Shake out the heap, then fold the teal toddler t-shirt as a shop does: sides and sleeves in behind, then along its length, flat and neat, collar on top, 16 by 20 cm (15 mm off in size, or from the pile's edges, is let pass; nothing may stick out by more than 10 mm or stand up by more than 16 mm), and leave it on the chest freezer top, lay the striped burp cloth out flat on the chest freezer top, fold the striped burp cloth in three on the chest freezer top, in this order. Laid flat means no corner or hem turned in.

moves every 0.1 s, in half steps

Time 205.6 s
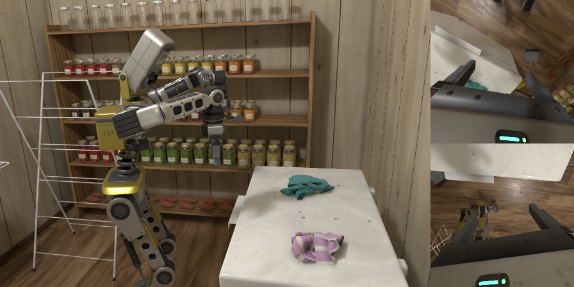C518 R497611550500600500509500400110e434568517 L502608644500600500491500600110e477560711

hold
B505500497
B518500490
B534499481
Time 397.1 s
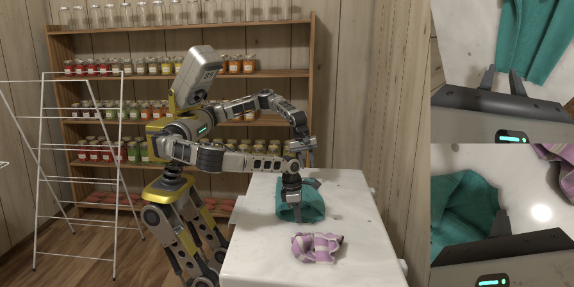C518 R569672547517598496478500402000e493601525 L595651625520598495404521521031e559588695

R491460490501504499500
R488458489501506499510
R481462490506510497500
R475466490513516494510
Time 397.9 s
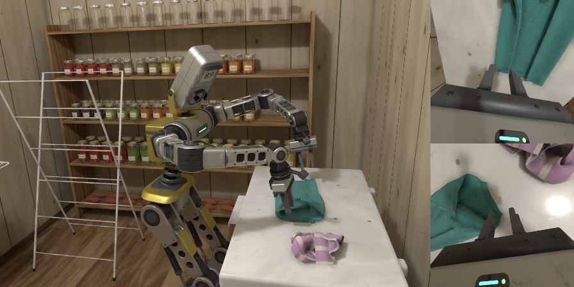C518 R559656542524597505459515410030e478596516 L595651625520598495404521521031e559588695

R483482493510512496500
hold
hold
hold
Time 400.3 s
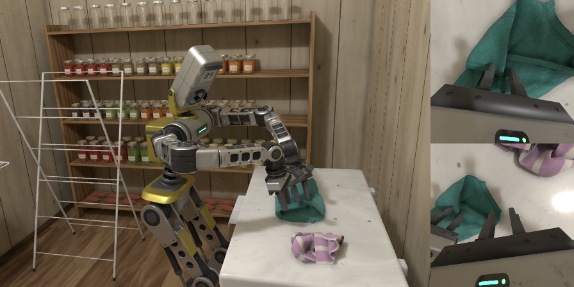C518 R557654541526596508455520413030e474596515 L580667579527596494410523464031e552599652

L503512500
L503504500500500500493
hold
L501500501500500500492
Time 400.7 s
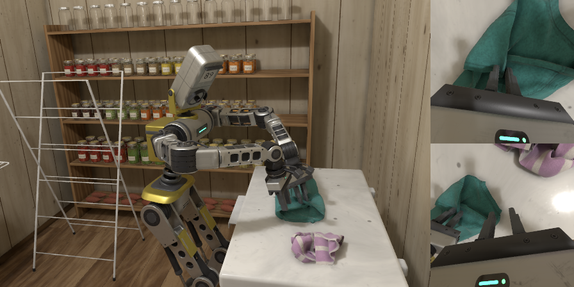C518 R557654541526596508455520413030e474596515 L581669579527596494410523464015e552600651

L503500500500500500492
L503500500500500500495
hold
L501500501
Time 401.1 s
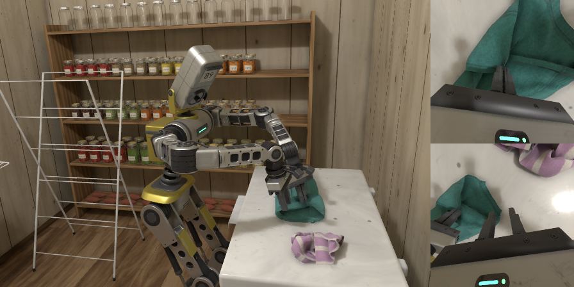C518 R557654541526596508455520413030e474596515 L581669579527596494410523464002e552600652

hold
hold
hold
L501498499
L503490497499500501500
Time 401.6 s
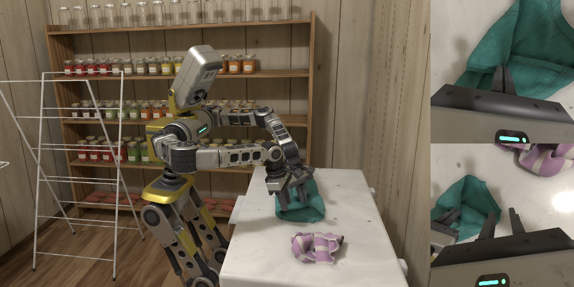C518 R557654541526596508455520413030e474596515 L581669580527596494410523464002e552600652

L505480493496500501500
L506474492496500501500
L506474492496500501500
L505476493496500501500
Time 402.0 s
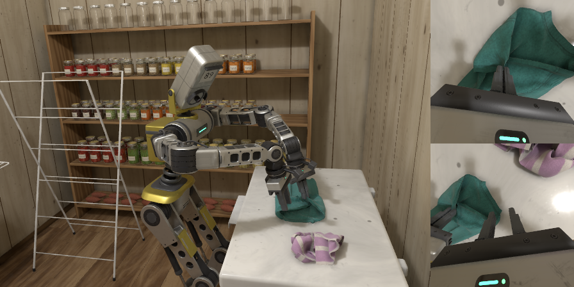C518 R557654541526596508455520413030e474596515 L582664578526596491409521464002e552598652

L506476495494500500500
L504484496
hold
hold
hold
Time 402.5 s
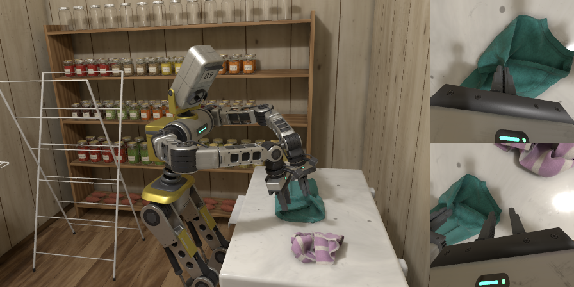C518 R557654541526596508455520413030e474596515 L583661577526596489409520463002e552597653

hold
hold
L500502500
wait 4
L500498497
L505482488490500501500
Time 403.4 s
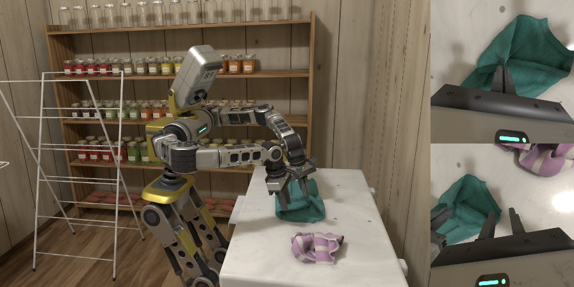C518 R557654541526596508455520413030e474596515 L583661577526596489409520463002e552597652

L510464478480500499500
L513452475476500497500
L511452474476500497500
L513452472476500500500e503480516
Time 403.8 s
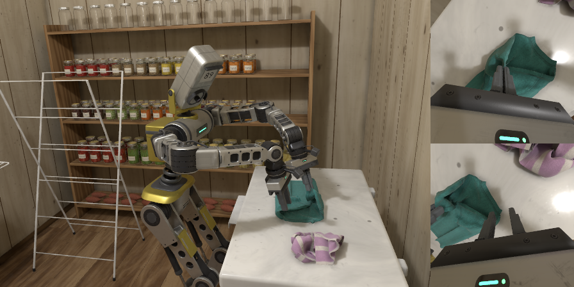C518 R557654541526596508455520413030e474596515 L585654573527593476409516461002e554594656

L513454472476500500500e504484513
L527460473476500497500
L540470472476500494500
L546476470476500494500
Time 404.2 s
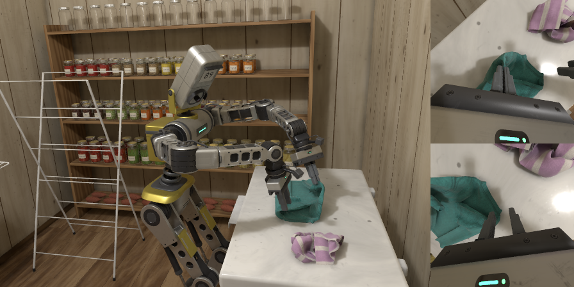C518 R557654541526596508455520413030e474596515 L591644566528587459410509458002e554593658

L541478471478500493500
L525486483485500495500
L509494495
hold
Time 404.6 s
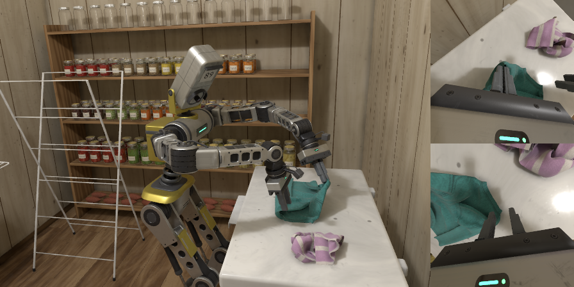C518 R557654541526596508455520413030e474596515 L596641562531581449410508457002e554595658

hold
L500500500
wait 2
R511504515495490494500 L504504499497496503500
R521508529491478487500 L507508499496492504500
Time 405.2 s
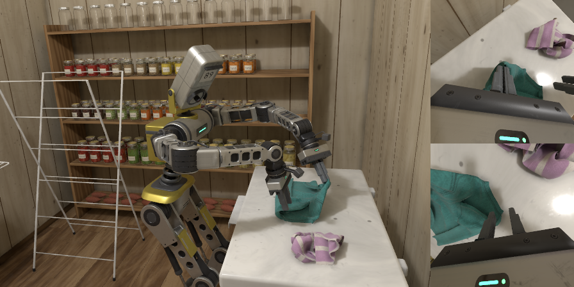C518 R558654542528596508457519412030e475596515 L597641562531580449410507457002e554595658

R526510538489472485500 L508512500494490505500
R526510535489474485500 L510512502494488505500
R526510535490474482500e514498506 L510510502494488505500
R525510537490474482500 L510510502494490505500
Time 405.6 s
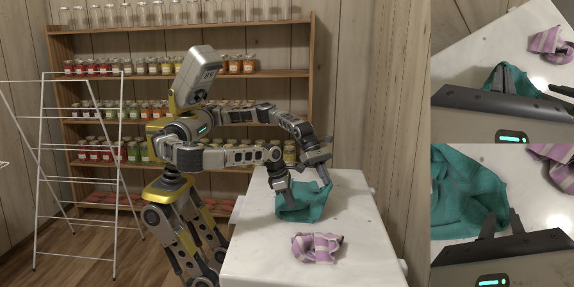C518 R564657551539592506481515403030e478597516 L599643562532579448414501449002e555597658

R525508537489474485500 L510510502494490503500
R525510537489474485500 L510510502494488503500
R525510537491474484500 L508510500494488505500
R523508538491472484500 L510510499494490505500
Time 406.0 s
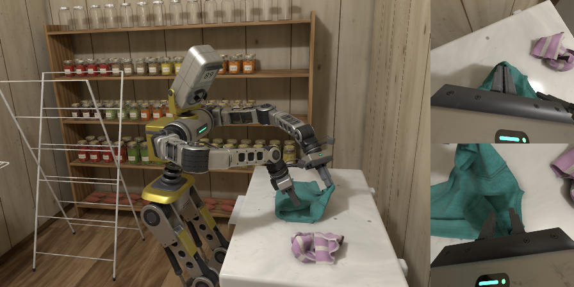C518 R570658559547588508501508400030e482598518 L601646563534578448419496442002e555598658

R525508537489474485500 L510510499494490505500
R524508535489476485500 L508510500496490504500
R516506524493484490500 L504506502497494503500
hold
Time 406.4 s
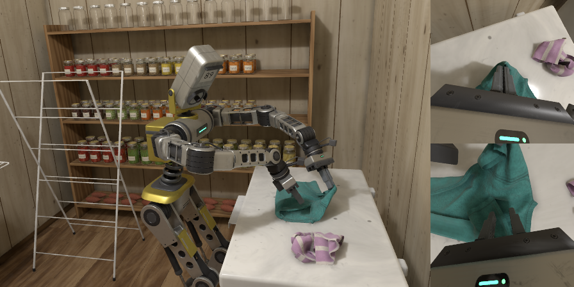C518 R574660565553584510516501401030e486600520 L602647563534578447422492438002e555600658

L500500500
hold
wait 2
R512508505508500500500
R525518513517500501500
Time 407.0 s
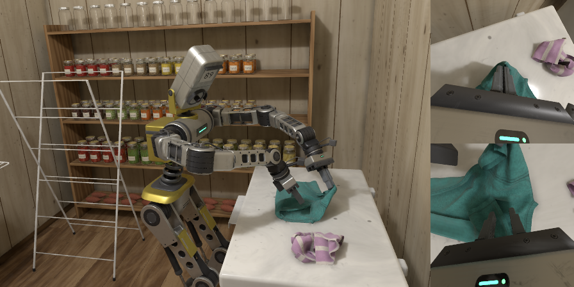C518 R575660565553584512516504401030e486600520 L602647563534578447422492438002e555600658

R530524516520500501500
R526524514517498501500
R516524509511498501500
R507524505
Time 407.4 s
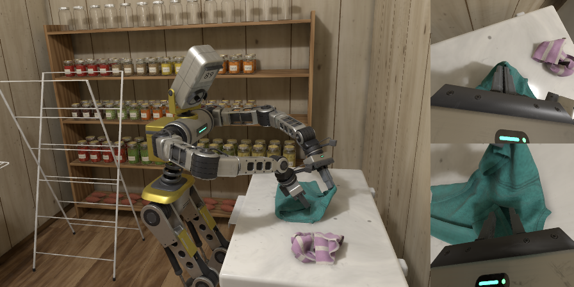C518 R580665568553582522517515403030e489605522 L602647563534578447422492438002e555600658

R501524501
R501522499
R501514499
hold
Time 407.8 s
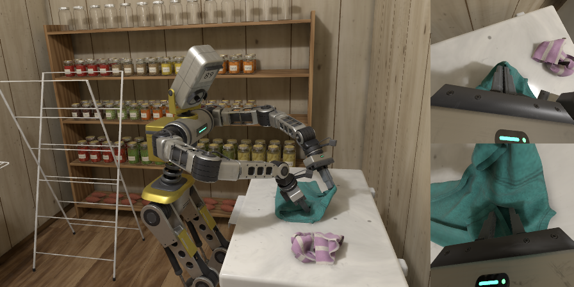C518 R580670568552582522517516403030e490607522 L602647563534578447422492438002e555600658

R500500500
R500500500500500500490
R500500500500500500490
R501500501500500500503
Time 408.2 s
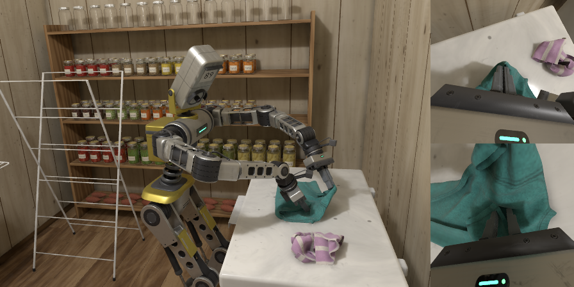C518 R580670568552582522517516403020e490607522 L602647563534578447422492438002e555600658

hold
hold
R500500500500500500490
R500500500500500500490
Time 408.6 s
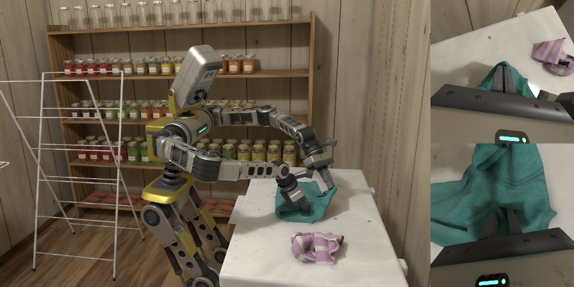C518 R581670568552582522517516403023e490607522 L602647563534578447422492438002e555600658

hold
hold
R500500500500500500495
hold
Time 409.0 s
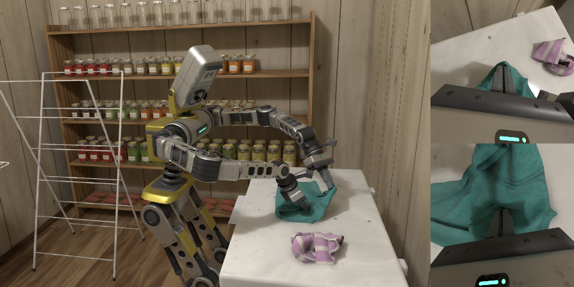C518 R581670568552582522517516403005e490607522 L602647563534578447422492438002e555600658

R500500503500500500495
hold
hold
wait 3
R501498499
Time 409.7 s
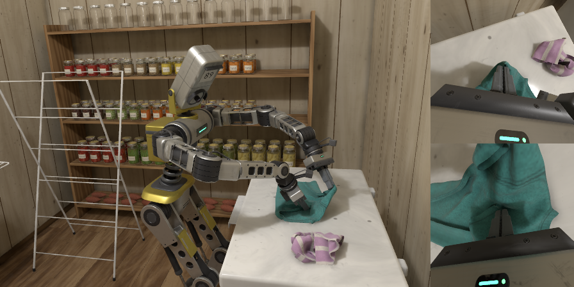C518 R581670568552582522517516403002e490607522 L602647563534578447422492438002e555600658

R502490496500502500500
R503482492499504501500
R503480489497504503500
R503482489497504503500
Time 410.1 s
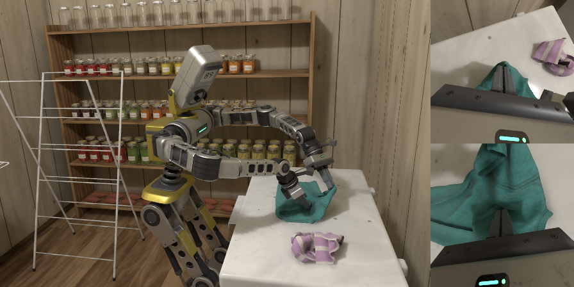C518 R581667567552583521515515402002e490606522 L602647563534578447422492438002e555600658

R506492489499506501500
R506500489501506501500
R505508488501506501500
R506508486500508503500
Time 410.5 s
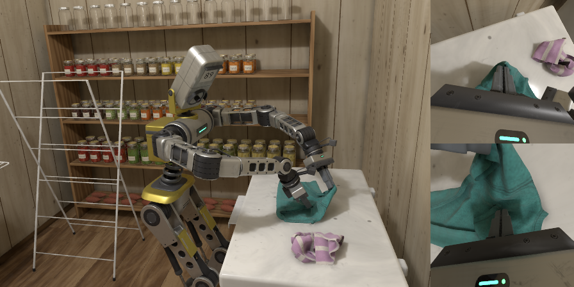C518 R582666565552583519511515402002e491605523 L602647563534578447422492438002e555600658

R506506486500508503500
R506506489501506501500
R503504492
R501502499500502500500
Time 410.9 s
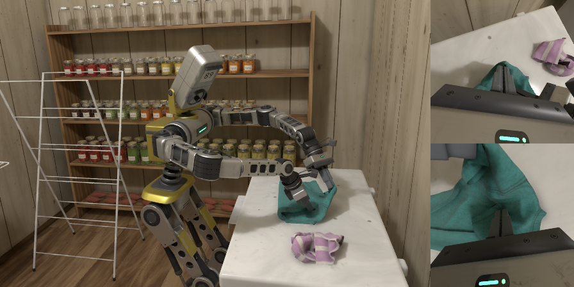C518 R583668562552584517507516401002e491606523 L602647563534578447422492438002e555600658

R500500500
hold
hold
hold
R500504500
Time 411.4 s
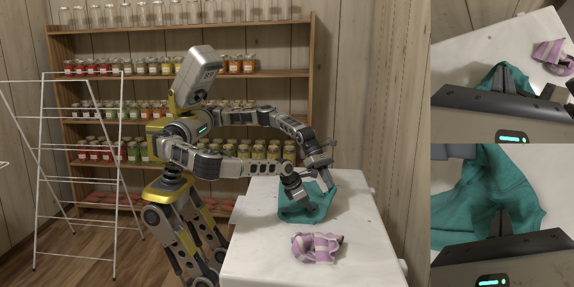C518 R583668562552584516506516401002e491606523 L602647563534578447422492438002e555600658

R500508500500498500510
R500508500500498500508
R500502500500500500508
R499500499
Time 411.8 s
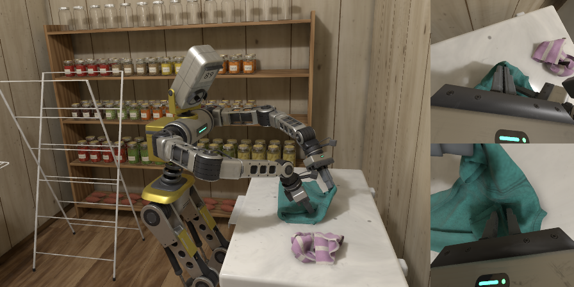C518 R583669562552584517506516401020e491606523 L602647563534578447422492438002e555600658

hold
hold
R499498499
R495486494501502501500
R489470488501504504503
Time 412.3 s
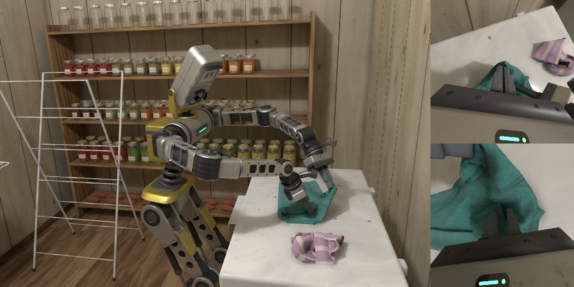C518 R582667561551584517505516401020e491606523 L602647563534578447422492438002e555600658

R487462485501504504500e488474492
R484464482501506504505
R466468474502510509500
R444470464504514513507
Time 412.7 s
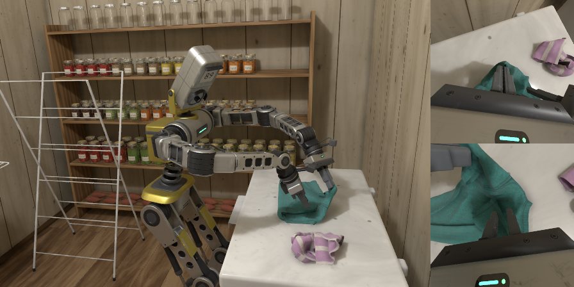C518 R577659556548587515499518402027e486601520 L602647563534578447422492438002e555600658

R433472461505514514500
R430474461503514516503
R431474459503516516500
R431474462503516516500
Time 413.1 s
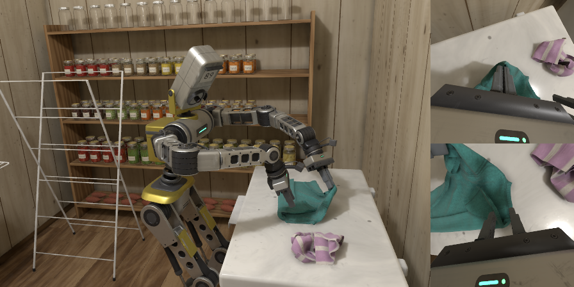C518 R562654548540591512485520403030e475598515 L602647563534578447422492438002e555600658

R432482475501512516500
R435490491501508516500
R438492497499508514500
R436492498499508514500e468486494
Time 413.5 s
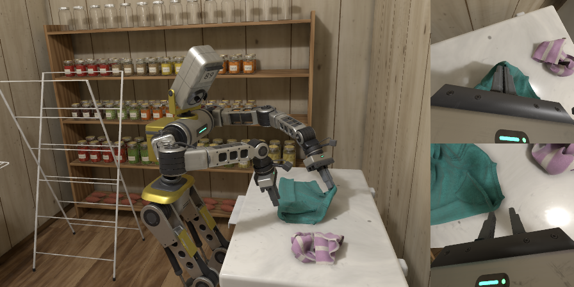C518 R548651546531595510477518404030e465597512 L602647563534578447422492438002e555600658

R436492498501508516500e468490494
R441494497501508516500e468494494
R463498498e480502496
R487498501
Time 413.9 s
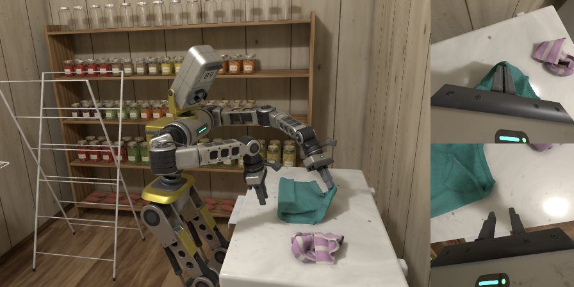C518 R538650545524597509471516406030e459595511 L602647563534578447422492438002e555600658

hold
R500500500
hold
L491498502504502499500
L473498508513508499500
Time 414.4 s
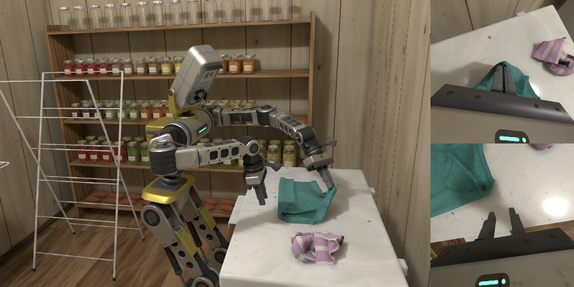C518 R537650546523597509471516406030e459596511 L602647563534578448421493438002e555599658

L457496512521512500500
L451498512524514500500
L451500512523514501500
L453512510522516504500
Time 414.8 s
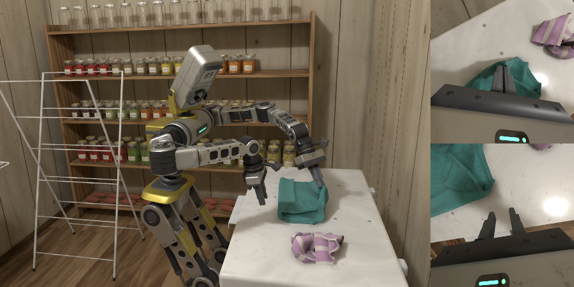C518 R537650545523597509471516406030e459596511 L592647565530585457416503446002e554595658

L454518509521516505500
L453522507521514505500
L453520510522514504500
L453520510522516504500
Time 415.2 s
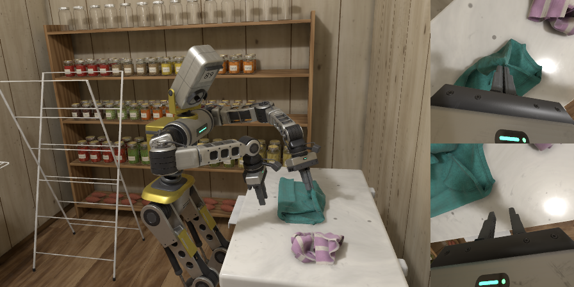C518 R538650546523597509471516406030e459596511 L582651567523592469410507456002e553595655

L457522509518514505500
L463530507512510505500
L467536505511508503500
L468536507508508503500
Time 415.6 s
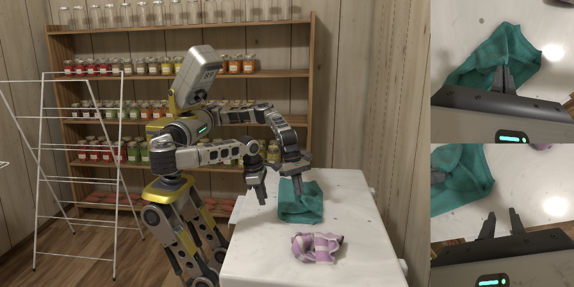C518 R538650546523597509471516406030e459596511 L574657569518596477407509465002e552596652

L468536507508508503500
L468536507508508503500
L473530503508506503500
L486514502
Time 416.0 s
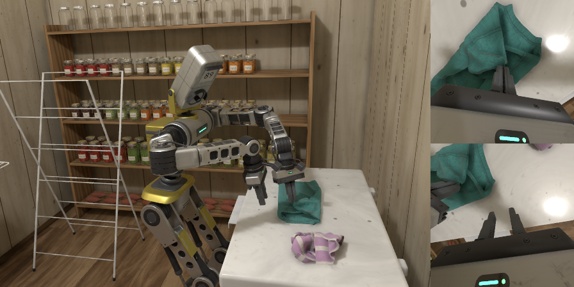C518 R538650546523597509471516406030e459596511 L567664570515597482405509470002e551599651

hold
hold
hold
hold
L495502494499500501500
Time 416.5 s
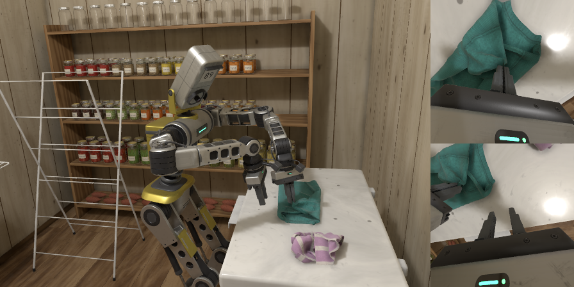C518 R538650546523597509471516406030e459596511 L567665571514597483405509471002e551599651

L489504491497500503500
L485506489497498505500
L485504489497498505500
L485504489497498505500
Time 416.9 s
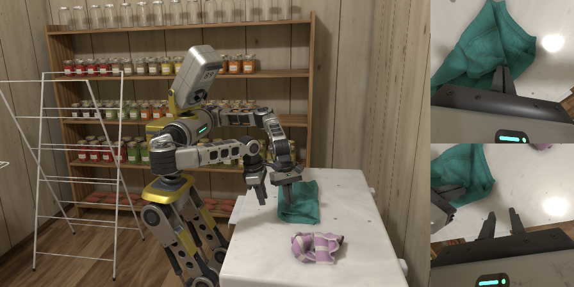C518 R538650546523597509471516406030e459596511 L564666569511598481405505469002e551600650

L486504491
L492502494499500501500
hold
hold
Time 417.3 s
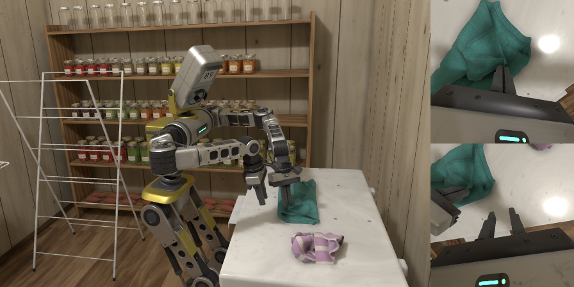C518 R538650546523597509471516406030e459596511 L562666567510597480405503469002e551601649

L500500500
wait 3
L501504501
L504508502501498501510
L504506502501498501509
L501502501
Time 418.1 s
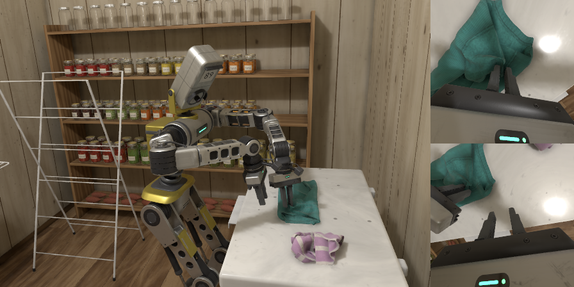C518 R538650546523597509471516406030e459596511 L563667567510598481405503468011e551601649

hold
L500500500500500500511
L500500500
hold
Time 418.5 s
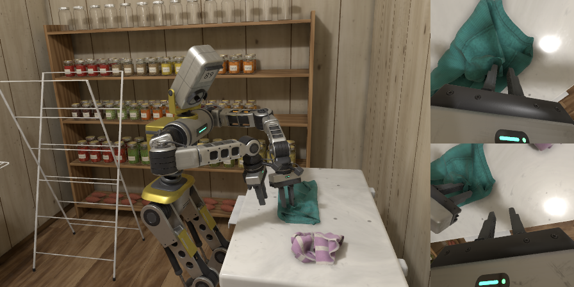C518 R538650546523597509471516406030e459596511 L563667568510598481405503468022e551601649

hold
L500498500
L494484500
L490468501500500500503
L489460499500500500503
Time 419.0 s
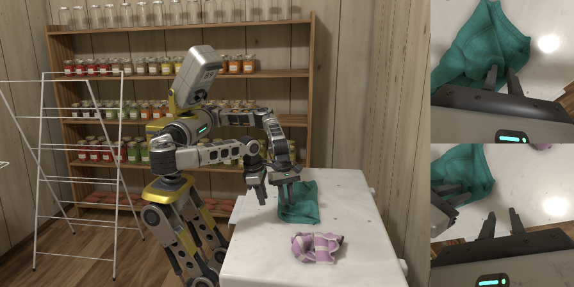C518 R538650546523597509471516406030e459596511 L562664568510598481405503468025e551599650

L491462505500502500500
L502468533503508497500
L516472563507514493503
L523476576509516492500
